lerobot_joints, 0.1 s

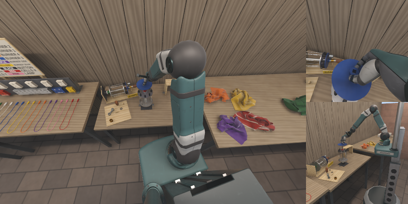R joints -3 22 118 -2 36, 620 59 336, 16 36 -92, 90 -43 -1, 14, tips 16 27 124, 15 67 125, 7 45 63. Torso joints 704. Camera 10 154 926, 56 -15 -82, -26 -96 0
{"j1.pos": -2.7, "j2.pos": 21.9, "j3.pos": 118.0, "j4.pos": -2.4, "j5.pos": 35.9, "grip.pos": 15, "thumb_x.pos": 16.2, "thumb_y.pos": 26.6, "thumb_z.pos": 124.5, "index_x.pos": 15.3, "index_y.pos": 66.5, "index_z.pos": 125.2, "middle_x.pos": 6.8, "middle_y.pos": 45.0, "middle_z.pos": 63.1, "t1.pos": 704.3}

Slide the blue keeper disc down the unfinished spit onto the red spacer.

{"j1.pos": -2.7, "j2.pos": 23.4, "j3.pos": 118.5, "j4.pos": -4.5, "j5.pos": 36.7, "grip.pos": 0, "thumb_x.pos": 17.5, "thumb_y.pos": 37.7, "thumb_z.pos": 122.1, "index_x.pos": 17.2, "index_y.pos": 55.0, "index_z.pos": 122.4, "middle_x.pos": 6.9, "middle_y.pos": 45.1, "middle_z.pos": 63.1, "t1.pos": 704.4}
